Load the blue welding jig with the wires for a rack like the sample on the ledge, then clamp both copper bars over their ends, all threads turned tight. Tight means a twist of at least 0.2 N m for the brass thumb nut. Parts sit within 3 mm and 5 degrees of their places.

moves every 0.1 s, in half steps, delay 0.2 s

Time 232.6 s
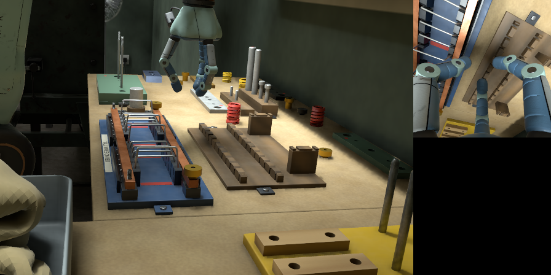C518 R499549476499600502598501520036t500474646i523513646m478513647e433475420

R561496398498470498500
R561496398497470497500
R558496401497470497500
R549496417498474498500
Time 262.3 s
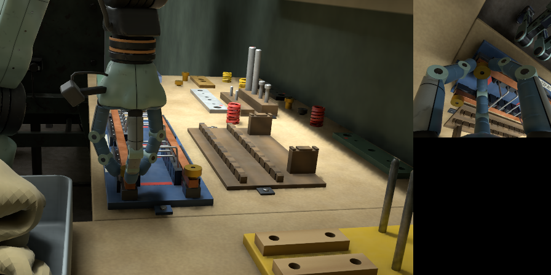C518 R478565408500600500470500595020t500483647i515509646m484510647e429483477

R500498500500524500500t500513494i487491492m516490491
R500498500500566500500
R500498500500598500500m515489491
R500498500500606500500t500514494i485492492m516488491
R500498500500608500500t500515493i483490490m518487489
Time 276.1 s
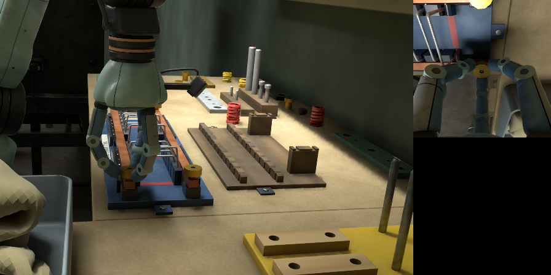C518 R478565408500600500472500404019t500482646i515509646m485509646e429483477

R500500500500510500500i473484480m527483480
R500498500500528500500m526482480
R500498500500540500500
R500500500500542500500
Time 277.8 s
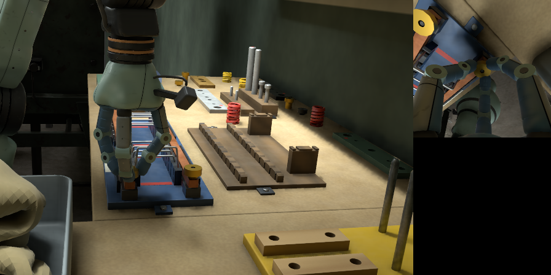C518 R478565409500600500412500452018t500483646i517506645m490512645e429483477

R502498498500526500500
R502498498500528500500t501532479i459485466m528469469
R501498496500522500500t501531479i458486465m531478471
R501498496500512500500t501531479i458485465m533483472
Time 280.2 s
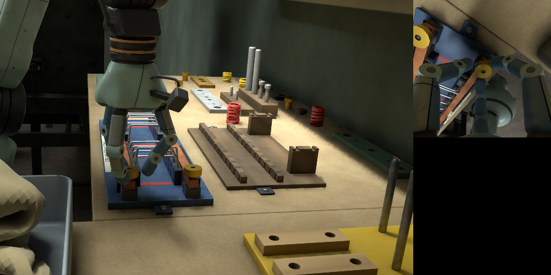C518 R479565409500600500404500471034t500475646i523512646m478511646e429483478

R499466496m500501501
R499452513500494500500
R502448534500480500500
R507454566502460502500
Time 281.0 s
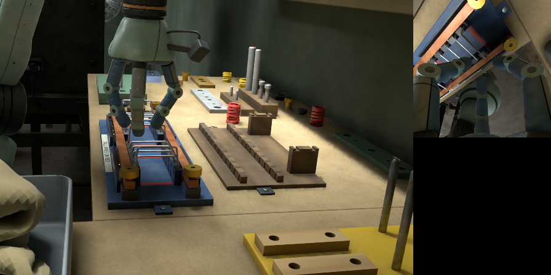C518 R480551429498600501423499436036t500474646i523513646m477513647e422479490

R507502620503430503500
R509506621505430503500
R507508620505430503500
R505508620507428503500
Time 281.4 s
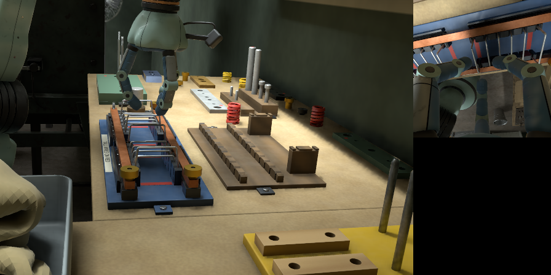C518 R482551455496600500467498406036t500474646i523513646m477513647e411476500

R505508620506428501500
R505510620506430501500
R503510620506430501500
R503510620506430501500
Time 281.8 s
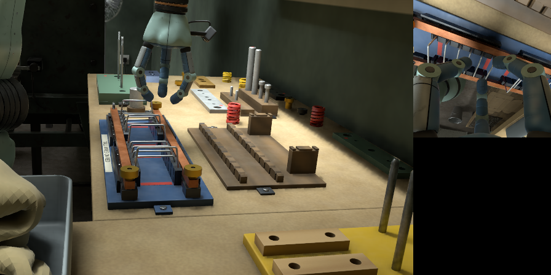C518 R483553481494600500521501402036t500474646i523513646m477513647e403475500

R501510621506430499500
R501510623508428498500
R500510619508430498500
R499512623506430499500
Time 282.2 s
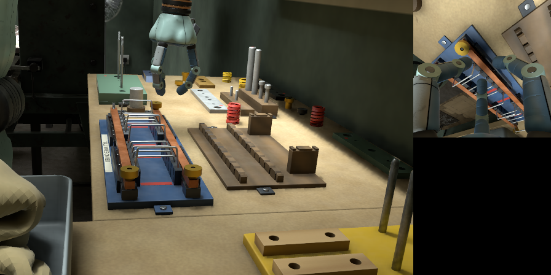C518 R483555507495600499568503427036t500474646i523513646m477513647e402475496

R499512623506430499500
R499510621506430499500
R501510621506430499500
R499512621506430499500
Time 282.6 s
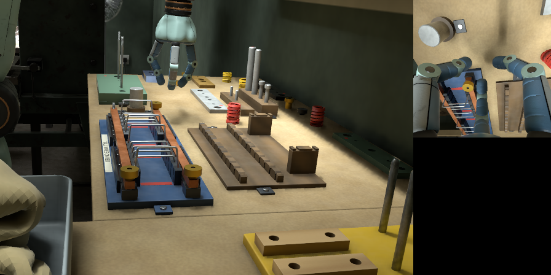C518 R483557534496600499596504472036t500474646i523513646m477513647e410476495

R499512623504430499500
R499512623504430499500
R499514621504430499500
R499514623504428499500
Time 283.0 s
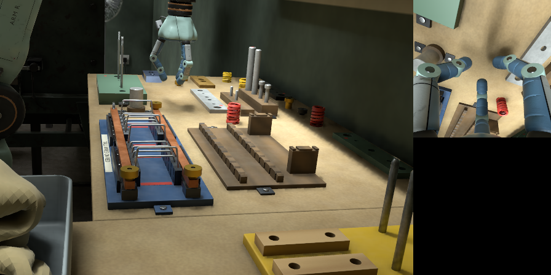C518 R482559557497600499598503518036t500474646i523513646m477513647e418478500

R499514623504428499500
R499514621504430499500
R499514621503430497500
R497516622503430497500
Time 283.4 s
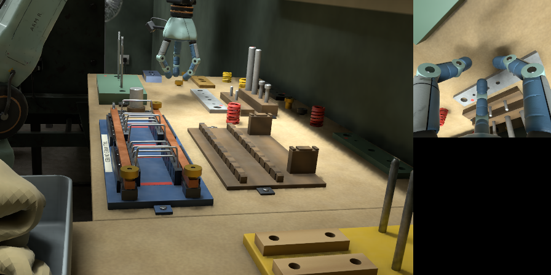C518 R482562586498600500570502571036t500474646i523513646m477513647e431486519

R496518620504430499500
R497522613502432500500
R498528609502434498500
R498526589502446498500
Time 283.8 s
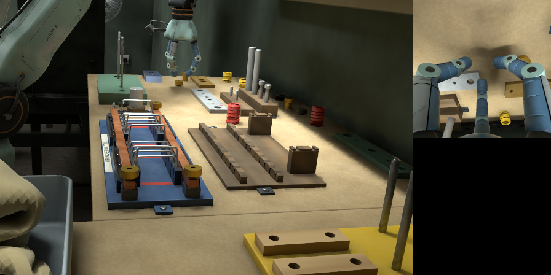C518 R482565613499600500524500597036t500474646i523513646m477513647e437500539

R497522560502462498500
R499514531502478500500
R500506510500492500500
hold
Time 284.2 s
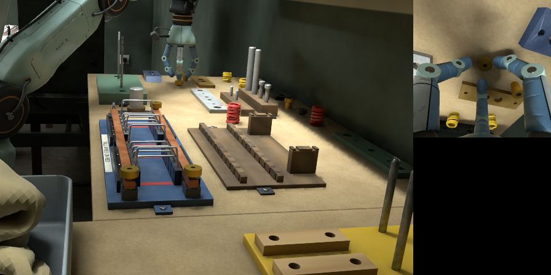C518 R481570627500600500493500600036t500474646i523513646m477513647e438511552

R500500500
hold
R500506500
R498516500
R498520500
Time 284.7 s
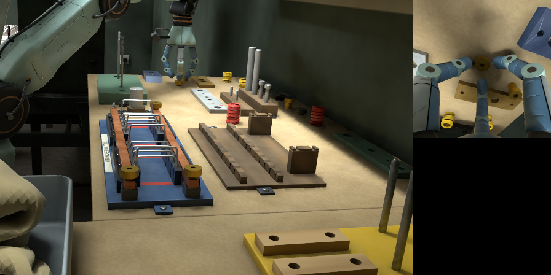C518 R481570627500600500493500600036t500474646i523513646m477513647e438512552

R500518500
R502512500
hold
hold
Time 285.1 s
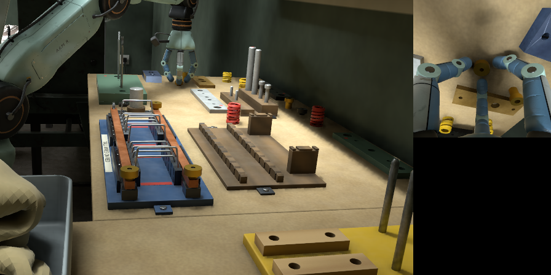C518 R481574627500600500493500600036t500474646i523513646m477513647e438512552

Rt500501501i498500500m502499500
Rt500504501i496498500m505498500
Ri496498500m505498500
Rt500506500i496498500m505497500
Rt500506500i496498500m505497500
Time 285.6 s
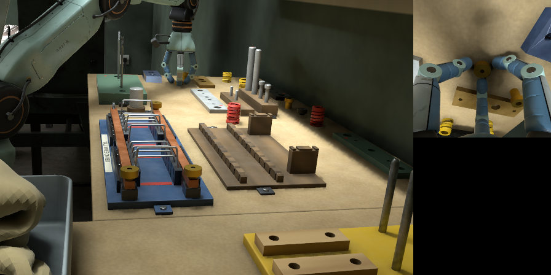C518 R481574627500600500493500600031t500477647i521512646m480512647e438512552

Rt500506500i496498500m505497500
Ri496498500m502498500
Rt500504498i496498498m504497498
Rt500507496i491495495m510494494
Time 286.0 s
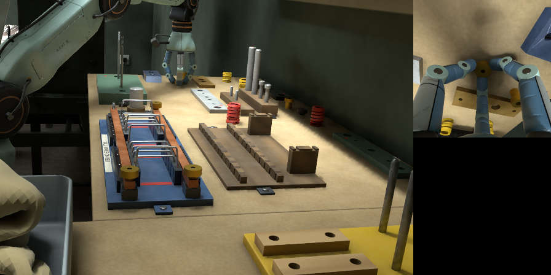C518 R481574627500600500493500600022t500482648i518510647m484510648e438512552

Rt500511494i487492492m515491491
Ri487492493
R500488498t500511495m514493493
R499474494500498500500
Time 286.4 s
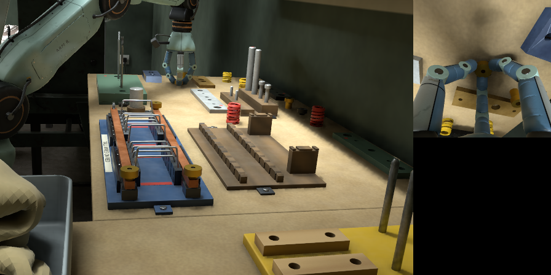C518 R481575627500600500493500600019t500483646i516510646m485508646e438512552

R494468473500492500500
R487470441500484500500t500510496m513493494
R483470414500474500500t500507497i491494496m509495496
R479472398500470500500t500508496i490494495m511495494
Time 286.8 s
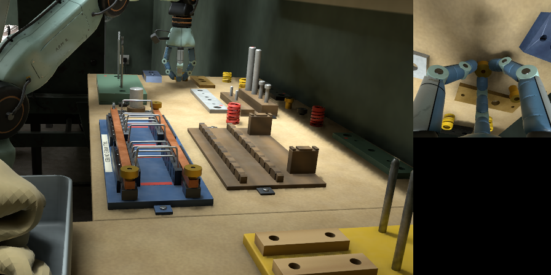C518 R480570623500600500488500599019t500483646i517510646m485509646e437504545

R477474390500468500500t500509495i488493494m513494493
R476474384500466500500t500510495i487492493m514493493
R476474384498466500500i486492493
R476476386498468500500
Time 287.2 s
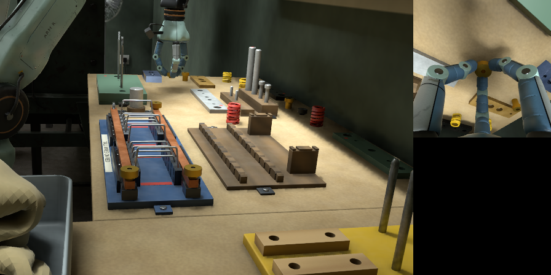C518 R475564600501600501466499594019t500483646i517510646m486509646e429487523

R476478386498468500500
R476478386498466500500
R476480386498466500500
R476482384498466500500
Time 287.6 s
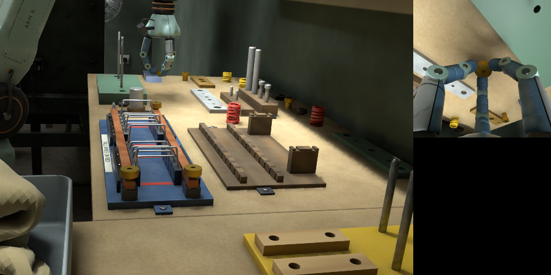C518 R470559575501600501444499583019t500483646i517510646m486509646e418478503

R476484384496466501500
R476486384496466501500
R476490386498468500500
R476494384498468500500
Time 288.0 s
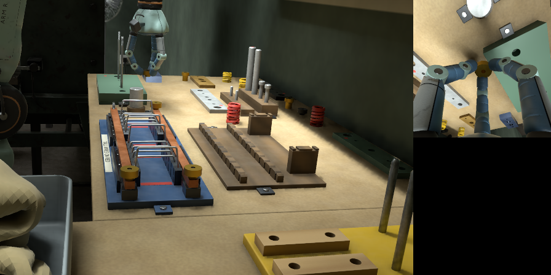C518 R464555550501600501424500565019t500483646i517510646m486509646e403475486

R476498384498466500500
R479504388498466500500
R479508388496468501500
R479510396496470501500
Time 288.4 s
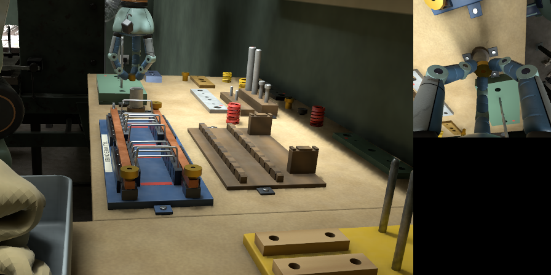C518 R459555525501600502410500544019t500483646i517510646m486509646e382475481

R485512423498478500500
R493514452498486500500
R499510476
R500504492498498500500t500507497i489494494m511495495
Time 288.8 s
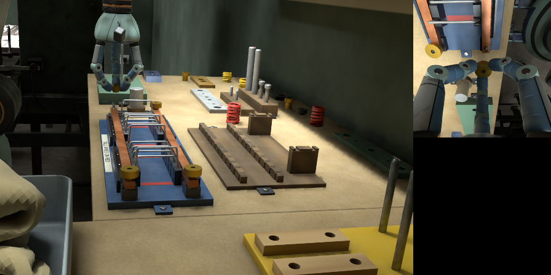C518 R454557505500600502403500526019t500483646i517510646m486509646e370477490

Ri490494495m510496496
Rm510496495
hold
R502506500
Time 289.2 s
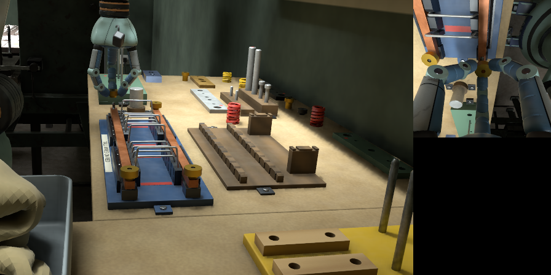C518 R454558504500600501403500524019t500483646i517510646m485509647e370477491

R502514500
R502516502
R502516502
R500516500
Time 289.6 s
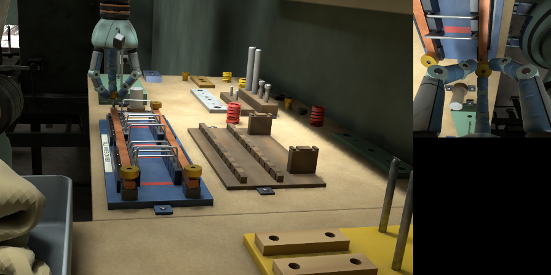C518 R455560504500600501403500524019t500483646i517509646m486509646e371477491

R500516500
R500512500
hold
Ri488494494m511494495
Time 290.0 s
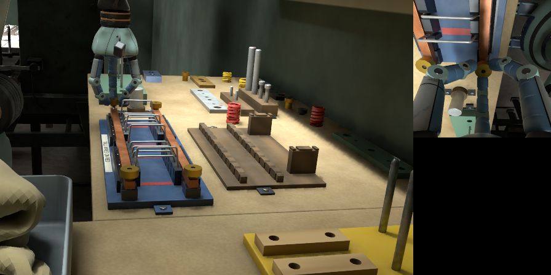C518 R455564504500600501403500524019t500483646i517509646m486509646e372476491

hold
Rm510495495
R500500500500532500500t500510496i484492492m514492492
R500502500500574500500t500511495i484492491m515492491
R500502498500598500500m515492492
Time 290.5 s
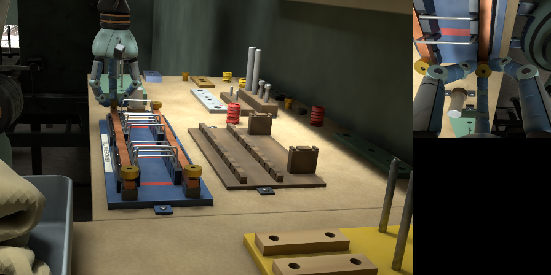C518 R455564504500600501406500533019t500483646i517509646m486509646e372476491

R498500498502606500500t500512494i482491490m516491491
R498500498502608502500t501514493i480490489m518490489
R498500498500604502500t501516492i478489487m521490487
R498500500500604502500
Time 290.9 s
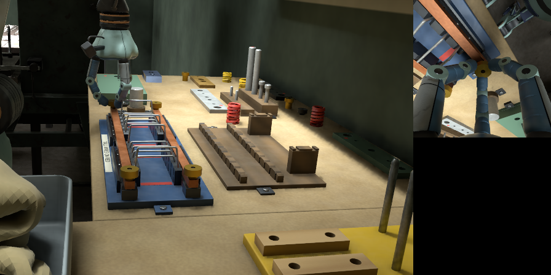C518 R455564503501600501456499590018t500483646i516509646m485508646e372476492

R498500500500608502500
R498500500500606502500
R498500500500604500500
R498500502500606500500
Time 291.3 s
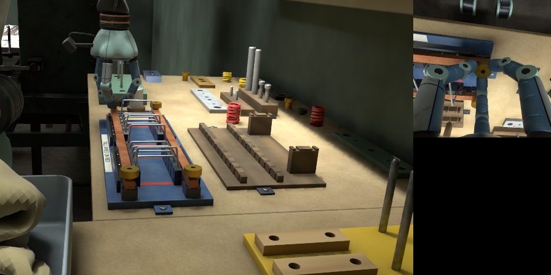C518 R455564503500600501534499594018t500483646i516509646m486508646e372476492

R500500502500606502500
R500500502502606502500
R500500502502606500500
R500500502500606500500
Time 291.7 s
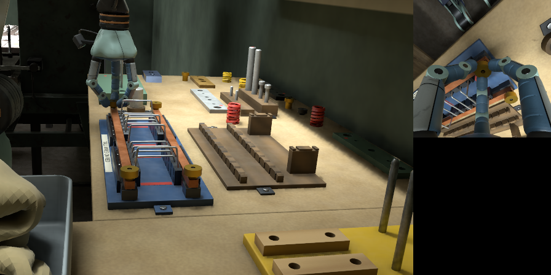C518 R454564503500600501591500541018t500483646i516509646m486508646e372476491

R502500502500606502500
R502500502502604500500
R502500502500606500500
R502500502500606500500
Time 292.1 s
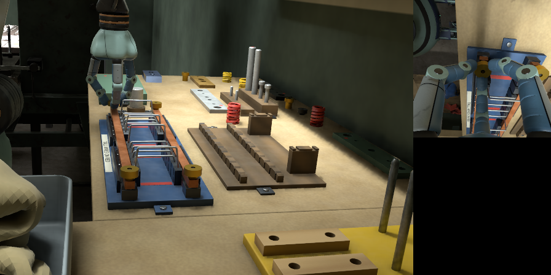C518 R454564503500600501593500464018t500483646i516509646m486508646e372476492

R504500501500606500500
R504500499500608500500
R504500499500606500500
R504500499500606500500
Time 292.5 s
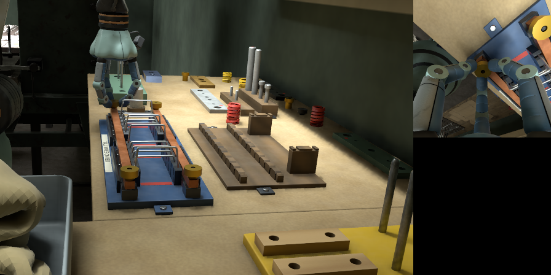C518 R454564503500600501539501408018t500483646i516509646m486508646e372476491

R504502499500606500500
R503502497500606500500i479488487m522491488
R502500498500606500500
R502500498500604500500
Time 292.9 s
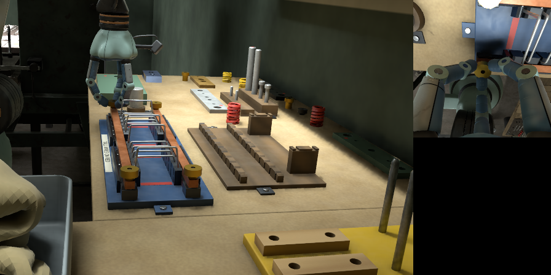C518 R454565504500600501460501409018t500483646i516509645m485508646e372476491

R502502498500602500500
R502502498500574500500
R501500496500532500500
hold
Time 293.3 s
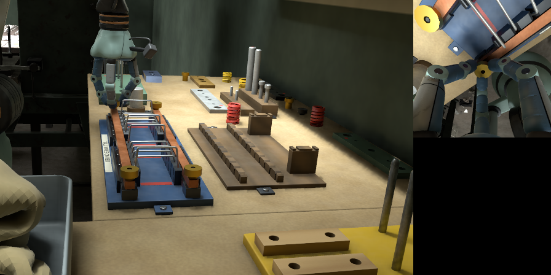C518 R454565504501600501410501456018t500483646i516509645m486508646e372476491

hold
R500500500500500500500
hold
hold
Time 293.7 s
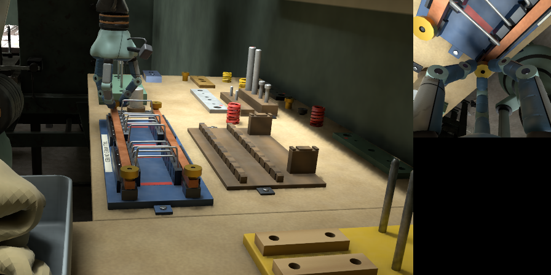C518 R454564504501600502409501459018t500483646i516509646m486508646e372476491

hold
Rt500512494i484491491m517493491
Rt500504498i494497497m506498497
Rt500499500i501500500m499500500
Rt500497500i502501500m497501500
Rt500497500i502501500m498502500
hold
Rm499501500
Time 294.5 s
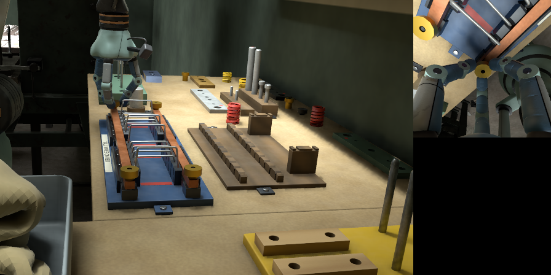C518 R454564504501600502409501459023t500481646i518510646m483509646e372476491

Rt500499500i499500500m498501500
R500498500500492500500t500499500i500500501
R500494498498450500500t500499500
R500490498498406500500t500499500
R502486498500388498500
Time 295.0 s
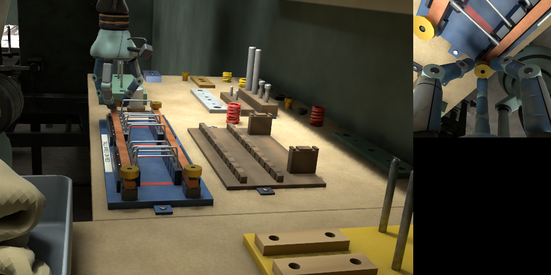C518 R454564504500600501412501453027t500479646i519511646m481511646e372476491

R500486500500384498500
R500492500498386500500i500501500
R500498500498384500500
R500502500500384500500
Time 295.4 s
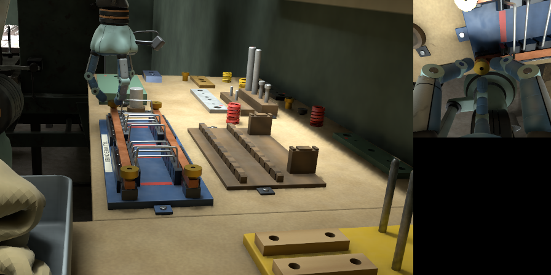C518 R454561503501600501476501403028t500478646i519511647m481511646e371477491

R500502500500384500500
R500500500500384500500
R500500500500386500500
R500500500500384500500
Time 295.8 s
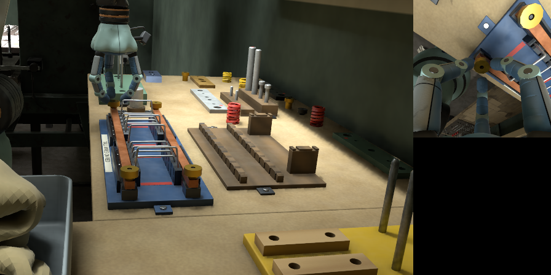C518 R454562503500600500551500414028t500478646i519512647m481511646e371477491

R500500500498382500500
R500500500498384500500
R500500500500386500500
R500500500500384500500
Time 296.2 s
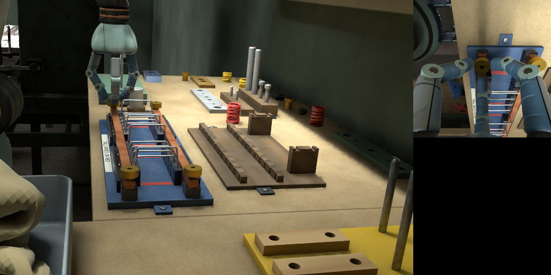C518 R454561503500600500600500495028t500478646i519512647m481511646e371477491

R500500500500384500500
R500500500500384502500
R500500500498384500500
R500500500500384500500
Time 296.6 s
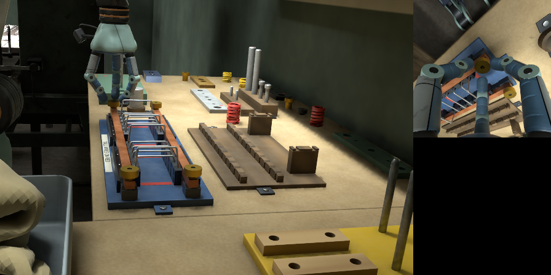C518 R454561503500600500568500573028t500478646i519512647m481511646e371477491

R500500500500386500500
R502500500500384500500
R500502500500384500500
R500506500500386500500
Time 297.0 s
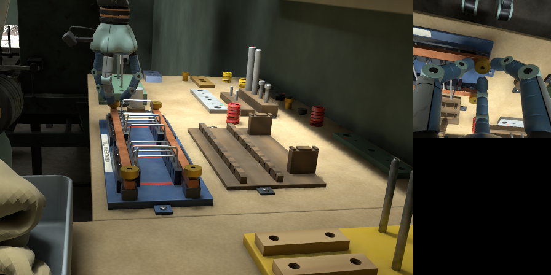C518 R454562503500600500486500599028t500478646i519512647m481511646e371477491

R500510500500388500500
R500514500500386500500
R500514500500394500500
R500510500500432500500
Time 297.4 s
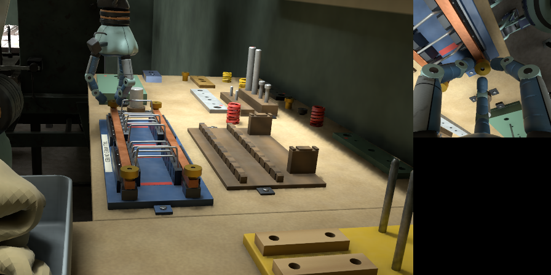C518 R454563503500600500416500554028t500478646i519512647m481511646e372476491

R500502500500476498500
R500500500
hold
Rt500505500i495497500m504498500
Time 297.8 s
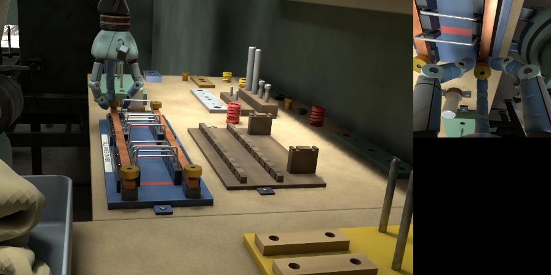C518 R454565503500600500401500515028t500478646i519512647m481511646e372476491

hold
Rt500505500i495497500m504497500
Rt500501500i499499499m501499500
Rt500506497i491494495m509495495
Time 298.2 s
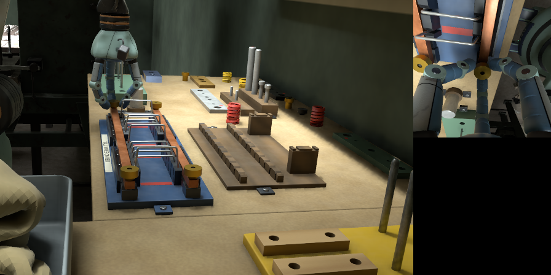C518 R454565503500600500401500515022t500482647i516510648m482510647e372476491

Rt500513494i483490490m517490491
R500500500500508500500t500517491i478487486m522487486
R500500500500546500500
R500500500500586500500
R500498500500604500500
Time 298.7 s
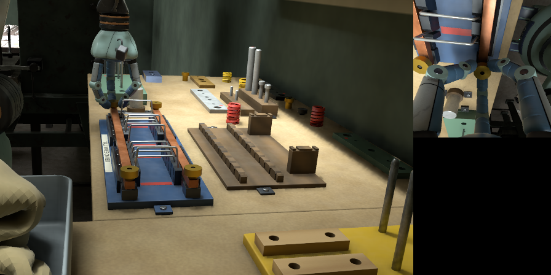C518 R454565503500600500404500529019t500483646i515509646m484510646e372476491

R500498500500608500500m520487488
R500500500500608500500
R498498500500606500500
R500498500500606500500
